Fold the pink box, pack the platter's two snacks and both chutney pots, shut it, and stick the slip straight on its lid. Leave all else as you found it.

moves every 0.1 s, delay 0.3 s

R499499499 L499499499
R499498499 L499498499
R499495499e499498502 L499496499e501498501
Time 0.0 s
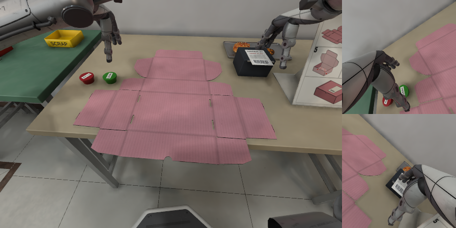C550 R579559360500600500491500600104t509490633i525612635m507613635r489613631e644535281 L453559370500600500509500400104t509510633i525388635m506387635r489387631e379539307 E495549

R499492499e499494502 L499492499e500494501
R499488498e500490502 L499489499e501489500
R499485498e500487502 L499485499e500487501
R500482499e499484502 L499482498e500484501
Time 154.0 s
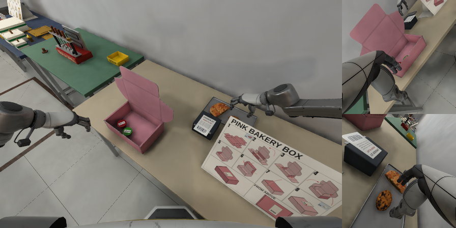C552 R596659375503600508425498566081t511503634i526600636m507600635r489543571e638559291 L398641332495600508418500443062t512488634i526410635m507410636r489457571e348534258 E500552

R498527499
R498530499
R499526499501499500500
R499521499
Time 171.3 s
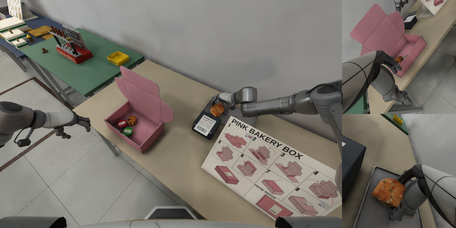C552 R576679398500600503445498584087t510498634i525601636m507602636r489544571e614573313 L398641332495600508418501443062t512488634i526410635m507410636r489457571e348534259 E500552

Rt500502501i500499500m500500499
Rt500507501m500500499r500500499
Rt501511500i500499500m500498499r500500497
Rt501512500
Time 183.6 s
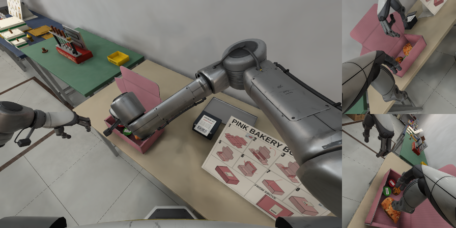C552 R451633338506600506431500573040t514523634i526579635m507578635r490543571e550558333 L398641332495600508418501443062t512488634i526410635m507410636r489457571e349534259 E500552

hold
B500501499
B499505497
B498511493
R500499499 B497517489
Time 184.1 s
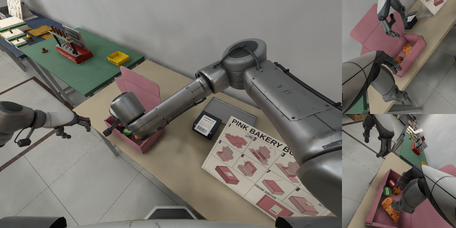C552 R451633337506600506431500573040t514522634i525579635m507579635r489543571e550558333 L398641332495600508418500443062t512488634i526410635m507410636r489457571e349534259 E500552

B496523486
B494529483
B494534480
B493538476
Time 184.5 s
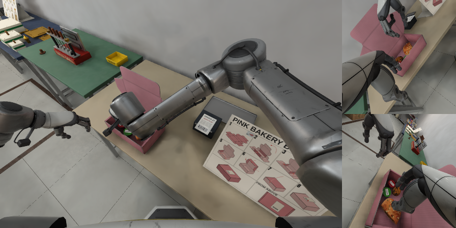C552 R450633337506600506431500573040t514522634i525579635m507579635r489543571e549558334 L398641332495600508418500443062t512488634i526410635m507410636r489457571e349534258 E500552

B493542473
B492546471
B491551469
B491554467
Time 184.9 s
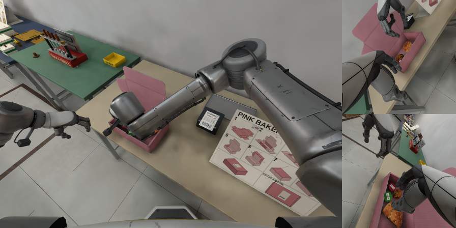C552 R450633337506600506431500573040t514522634i525579635m507579635r489543571e550558335 L398641332495600508418500443062t512488634i526410635m507410636r489457571e350534258 E500552

B491556465
B490559463
B490561462
B490562462
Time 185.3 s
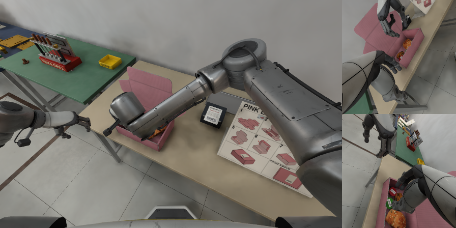C552 R450633338506600506431500573040t514522634i525579635m507579635r489543571e551558335 L398641332495600508418501443062t512488634i526410635m507410636r489457571e351534258 E500552

B490563462
B490563461
B490562461
B490561462
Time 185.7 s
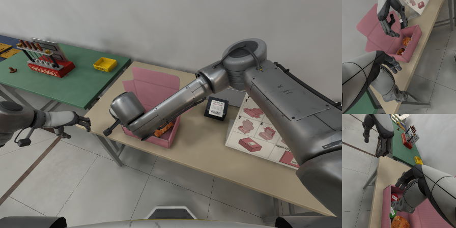C552 R451633338506600506431500573040t514522634i525579635m507579635r489543571e552558335 L398641332495600508418500443062t512488634i526410635m507410636r489457571e351534258 E500552

B490560463
B490558464
B491554466
B492551468
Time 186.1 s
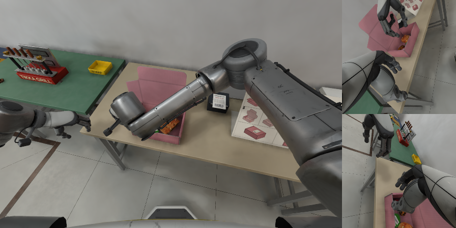C552 R451633338506600506431500573040t514522634i525579635m507579635r489543571e552558335 L398641332495600508418501443062t512488634i526410635m507410636r489457571e352534258 E500552

B492549470
B492545473
B493539476
B494535478
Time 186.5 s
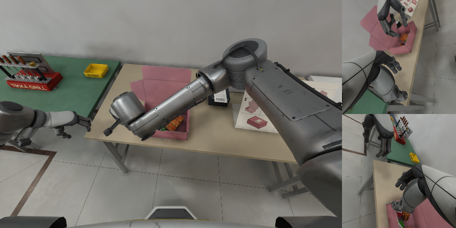C552 R451633338506600506431500573040t514522634i525579635m507579635r489543571e552558335 L398641332495600508418501443062t512488634i526410635m507410636r489457571e351534258 E500552

B495530481
B495524485
B496518489
B498513492
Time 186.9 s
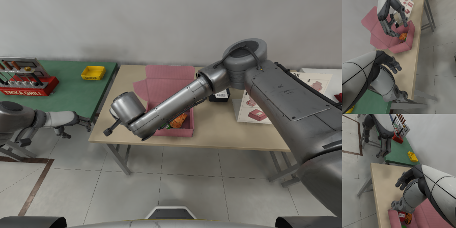C552 R451633338506600506431500573040t514522634i525579635m507579635r489543571e551558334 L399641332495600508418501443062t512488634i526410635m507410636r489457571e349534259 E500552

B499507495
hold
hold
hold
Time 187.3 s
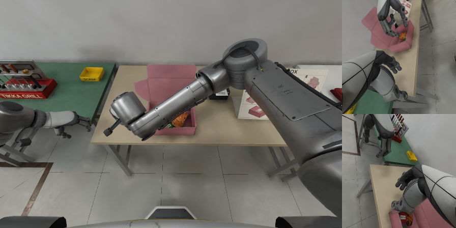C552 R451633338506600506431500573040t514522634i525579635m507579635r489543571e551558334 L399641332495600508418501443062t512488634i526410635m507410636r489457571e350534259 E500552

hold
hold
hold
R501504499e499505500 L501503499e500506502
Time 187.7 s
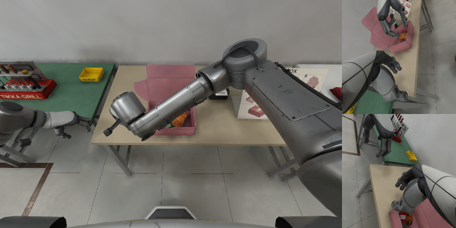C552 R451633337506600506431500573040t514522634i525579635m507579635r489543571e550558333 L398641332495600508418500443062t512488634i526410635m507410636r489457571e348534259 E500552

R502511499e499513500 L502511499e500514502
R502519499e499521500 L502519499e500521503
R501523499e499524500 L501522500e500524503
R501523499e498523500 L501522500e500524502
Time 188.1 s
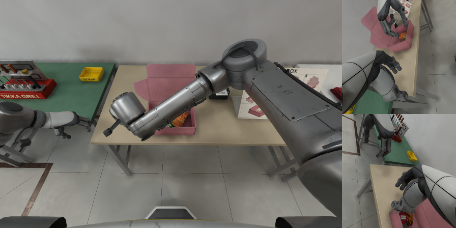C552 R451633338506600506431500573040t514522634i525579635m507579635r489543571e550558334 L398641332495600508418500443062t512488634i526410635m507410636r489457571e349533259 E500552

R501518499e499520500 L501518499e500522501
R501509499e499513500 L501510498e500514500
Re498505500
hold
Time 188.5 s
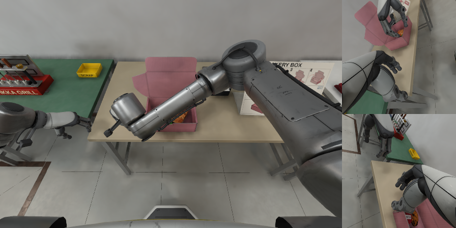C552 R451634337506600506431500573040t514522634i525579635m507579635r489543571e550558333 L399642332495600507418501443062t512488634i526410635m507410636r489457571e349533259 E500552

hold
R501500499
hold
R514499499501499502500 L505493506498498497500t500499500i500501500m500501500
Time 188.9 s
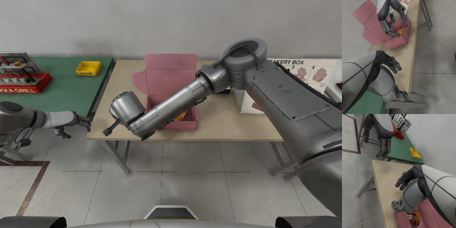C552 R451633338506600506431500573040t514522634i525579635m507579635r489543571e550558334 L398641332495600508418501443062t512488634i526410635m507410636r489457571e349534259 E500552

R537498500503496504500 L511484518494495492500
R554499501505494506500e563504499 L517478527492493488500t500498500
R560499501505494506500e568504494 L519476529491492487500t500493500i500503500m500503499r500500499
R560499500504494506500e572506487 L518476529491492486500t500499500i500501500m500501500r500499500
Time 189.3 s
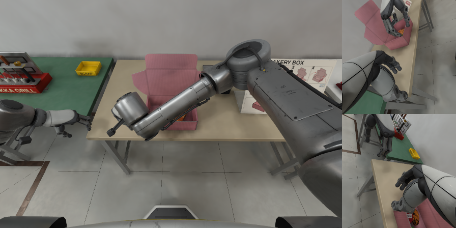C552 R455633338505600507430498572040t514522634i525579635m507579635r489543571e553559334 L400639334499600505419502441061t512488634i526410635m507410636r489457571e350534260 E500552

R558498500504494506500e572508480 L517476528491492486500t500496500i500503500m500503500r500500499
R558499499505494506500e572505474 L516477527491492487500t500501500i500501500m500501500r500500501
R558500499505494506500e572505467 L517478528491491487500t500497500
R559499501504494507500e569502460 L518478528492491487500t500493499i500504500m500503499r500500498
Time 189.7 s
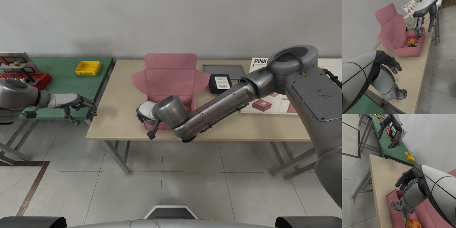C552 R476632338496599514425487565040t514522634i525579635m507579635r489543571e581561330 L406630345516598494426508433055t513484634i526413635m507412635r489457571e351533268 E500552

R559498504503495508500e567499454 L518478528492492487500t500499500i500501500m500501500r500500499
R558494508501497509500 L517478527491492486500t500496500i500503500m500503500
R556490514498499510500 L517478527491492486500t500502500i500501500r500500501
R551486520494501512500 L517478528492492487500i500502500r500500501
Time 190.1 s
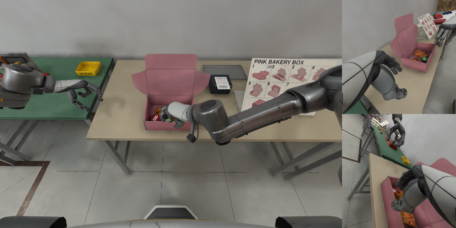C552 R503632339483596521422474557040t514522634i525579635m507579635r489543571e612563316 L415620358539590483439511422049t514480634i526415635m507415635r489456570e354534277 E500552

R545482525490503514500 L518479527492492487500t500497500i500502500m500501500
R537480528488505514500 L517479527491491486500t500499500i500501500
R529480529487506513500 L517479527491491486500t500498500i500501500m500501500
R523480528486507512500 L517479527491492487500t500495500i500504500m500504500r500500498
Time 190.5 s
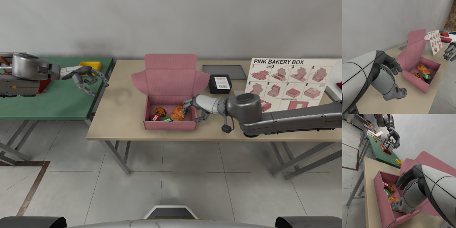C552 R524627346468593516426465558040t514522634i525579635m507579635r489543571e634561295 L423610371559578477451511414048t513481634i526417635m507417635r489457571e358536286 E500552

R520479528487507512500 L517479527491492487500t500500501i500502500m500502500r500500501
R519480527487507512500 L518478526492491487500t500499500r500500501
R519480527486507512500 L519479526492491487500t500501500i500501500m500501500
R518480526486507511500 L525481524492492488500t500499500i500501500m500500501
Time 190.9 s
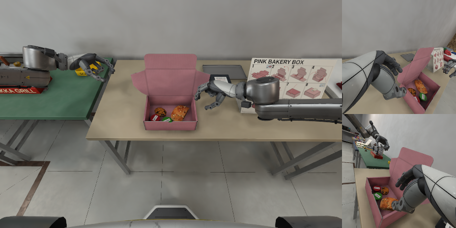C552 R536618358451587501439465571040t514522634i525579635m507579635r489543571e640556288 L431600383576560475464507407041t514477634i526420635m507419635r489457570e363538294 E500552

R518481526487507511500 L534484521493494490500t500494500i500503500m500502500r500500499e517505520
R518481526487507511500 L544489516496496493500t500500501i500501500m500501500r500500499e518505520
R518481526487507511500e492493511 L550495510499497497500t500501500r500500499e517506518
R518481526487507511500 L541499504i500499500r500500501
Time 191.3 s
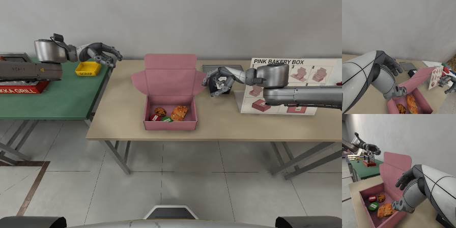C552 R542610368438578491451470582040t514522634i525579635m507579635r489543571e639549290 L440592393587544477474501403041t514477634i526421635m507420635r489457572e368540301 E500552

R518481526486507512500 L520499500r500500501
R516481525486507512500
R515481525487507511500
R508482525487506510500
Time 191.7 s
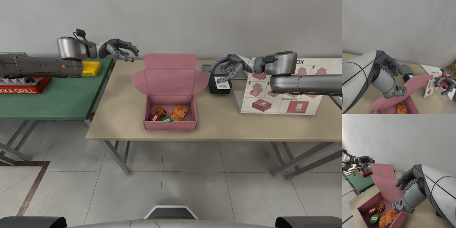C552 R550600381422561483466482592040t514522634i525579635m507579635r489543571e636545293 L459589399590537479478499402039t514477634i526422635m507421635r489457571e374542308 E500552

R496483525488506510500 L500500499
R478488521491505507500
R458494513496503503500
R458498505
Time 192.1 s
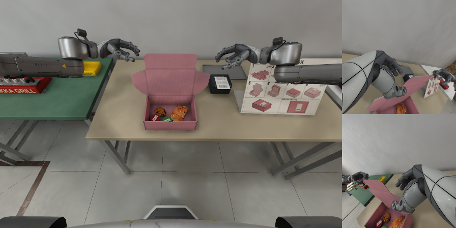C552 R555592392412543480477497597040t514522634i525579635m507579635r489543571e632542299 L460589399590538480479499402040t514477634i526421635m507421635r489457572e375542308 E500552

R478499500
R495499498
hold
hold
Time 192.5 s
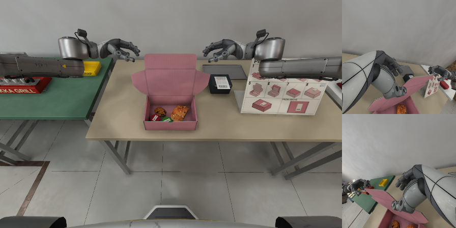C552 R541589398409537481480502598040t514522634i525579635m507579635r489543571e626543306 L460589399590537480479499402040t514477634i526421635m507421635r489457572e375542308 E500552

hold
hold
R498499499 L499499500
hold
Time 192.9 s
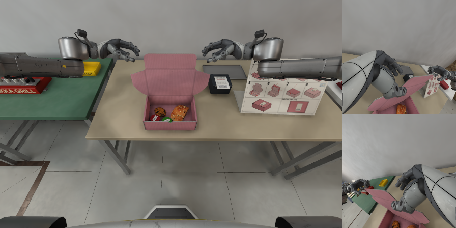C552 R540589398409537481480501598040t514522634i525579635m507579635r489543571e625544306 L460589399590538480479499402040t514477634i526421635m507421635r489457572e375542308 E500552

hold
hold
R492502499501500500500t500503500i500497500m500497500 L508502498501500500500t500498500i500503500m500503500
R484504499503500500500t500506499m500497499r500500499 L516504498502500500500t501493499r500500499
R481506499503500500500t500501500i500499500m500499500r500501500 L519505499503500500500t500498500i500501500m500501500r500500499
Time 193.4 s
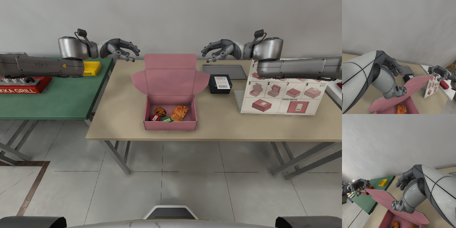C552 R540589398409537481480501598040t514522634i525579635m507579635r489543571e625544306 L459589399590538480479499402040t514477634i526421635m507421635r489457572e375542308 E500552

R481505499503500500500t500502500i500497500m500497500r500501500 L519504499503500500500t501497500i500503500m500503500r500500499
R481504498503500500500t500502501i500495500m500496501r500500501 L519504499503500500500t500497500i500505500m500505500r500500501
R482504498503500500500t501504500 L518504498503500500500r500500501
R486503498503500500500i500495500m500495500 L515503498503500499500t501496500i500505500m500505500
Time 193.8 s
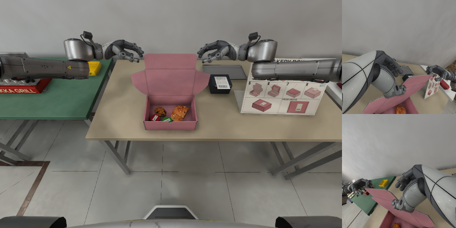C552 R535591398409538482480499598034t515526633i525577635m507576635r489543571e624547308 L465591399590538481479501402033t515473634i526424635m507423635r489457571e376545310 E500552

R490502498503500501500t501504500i500495500m500494500 L510502498503500499500i500505500m500505500
R495500498503501500500i500495500m500494500 L505500499503500500500t500497500i500505500m500505500
R497500498503500500500t501504501i500495500m500495500 L503500498503500500500t500497500i500505500m500505500
R498499498503500500500t501503500i500495500m500494500 L502499498503500500500t501497500i500505500m500505500
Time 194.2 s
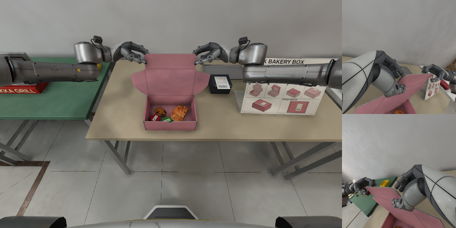C552 R527593398409539483480495598027t515529634i525572635m507572636r489544572e622552309 L472593399590539482478505403025t515470634i526429635m507429635r489457572e378550311 E500552

R499499498503500500500t501504500i500495500m500494500 L501500498504500500500t501497500i500505500m500505500
R499500497505500500500t501505500i500495500m500494500 L501500498505500500500t501496500i500505500m500505500
R499499497507500500500i500495500m500494500 L501499497506500500500i500505500m500505500
R499500495511500500500t501504500i500495500m500494500 L501500495511500500500t501496500i500505500m500505500
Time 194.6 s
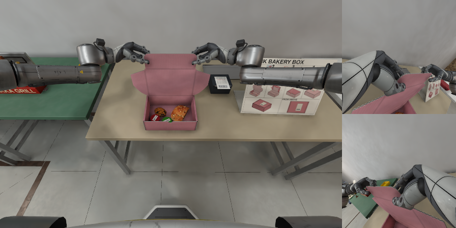C552 R526594398409539485480490597016t516533634i525565636m507565636r489544572e622555309 L474593399590539484478510403015t516467634i526435635m507435635r489457572e378553311 E500552

R499501493516500501500t501505500i500494500 L500501493516500500500t501496500i500506500m500505500
R499502492518500501500t501505500i500499499 L500502492518500499500t500497499i499502499m500501499r500500499
R500503492519500500500t500502499i499496499m500498499 L500503492519500499500t501484494i498507496m500506496r500500497
R500504492520500500500t501515494i497490496m499493496r500500498 L500504492520500499500t503473488i496513493m499511493
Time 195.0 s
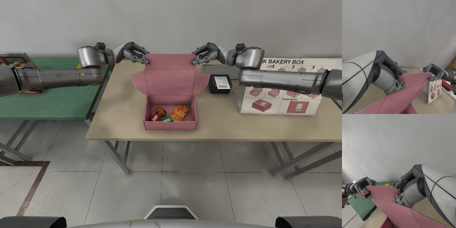C552 R525594397410541490480480596005t516538634i526560636m507557636r489544572e624561307 L474594398590541488478520405006t516463634i526441636m507441635r489457572e376559309 E500552

R499505493520500501500t503526488i496482492m499487492r500500497 L500505493520500500500t503469485i496518491m499513492r500500497
R500506492519500501500t504532485i495477490m498485491r500500497 L499506493520500500500t503472487i495520491m499509495r500500497
R500507492519500500500t503530485i495477490r500500497 L499507493520500499500t503472487i495521491r500500497
R500508492520500500500t503530486r500500497 L500508492520500499500t503472487m499509495r500500497
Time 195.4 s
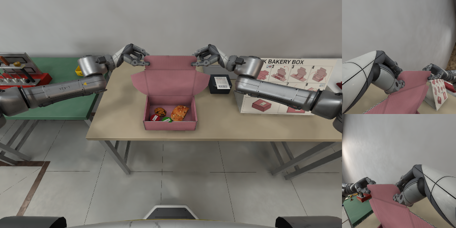C552 R525595395410543502480454586001t517541634i526561637m507554635r489544572e625578301 L474594396591542500478546414000t517459633i526440636m506447632r489456569e375575304 E500552

R499509492520500500500t502528486i497477489r500500497 L500509493519500500500t502473488r500499497
R499510492519499500500t502528486r500500497 L500510494519500500500t501476488i503521490m500511494r500499497
R499511492519499500500t502527486i496475488r500501497 L500510494519500500500t501477489i503522490r500499497
R499511492519499500500t502528486i495476489r500501497 L500510494519500500500t500477489r500499497
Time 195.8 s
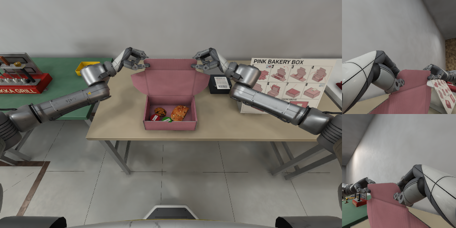C552 R525596393409540514480431569000t518544633i524562637m507553634r489544567e622592296 L474596394591540512479570431000t518456632i518441635m506447632r489456566e377589299 E500552

R499509492519499499500t502529486i495478490r500501497 L500508493520501500500t500475489i497520491
R499508492520499499500t502530485i494481491r500501497 L500507493520501500500t500474488i496517492r500499498
R500508492520499500500t502530485i495482492 L500507493520501500500t500472487m501510494r500499499
R500508493519498500500t502531485r500501499 L500508493520501500500t500471486i494515493
